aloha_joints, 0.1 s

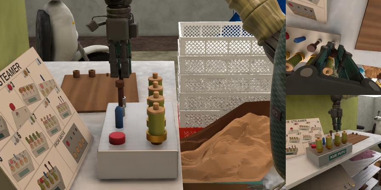R joints 143 38 54 117 -54 -76 78, 602 -125 188, 0 0 -100, -30 -95 0, 20. Torso joints 467. Camera 732 1112 581, -14 -92 -35, -99 16 -2
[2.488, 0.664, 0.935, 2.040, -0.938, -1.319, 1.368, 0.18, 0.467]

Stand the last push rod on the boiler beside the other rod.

[2.478, 0.666, 0.929, 2.051, -0.952, -1.305, 1.375, 0.14, 0.466]
